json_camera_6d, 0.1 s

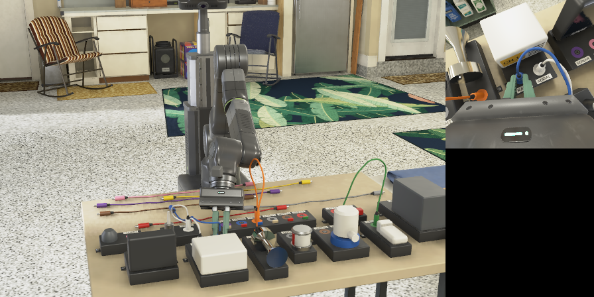R -7 220 1516, -5 94 -33, -100 -2 9, 13. Base. Camera 710, -1 -95 -30
{"arm": {"position": [-0.007, 0.220, 1.516], "rotation": [-0.076, -0.334, -0.940, -0.996, -0.018, 0.087], "gripper": 0.013}, "base": [0.000, 0.000, 0.000]}

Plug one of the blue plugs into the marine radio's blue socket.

{"arm": {"position": [-0.006, 0.223, 1.516], "rotation": [-0.080, -0.310, -0.947, -0.996, -0.014, 0.088], "gripper": 0.000}, "base": [0.000, 0.000, 0.000]}
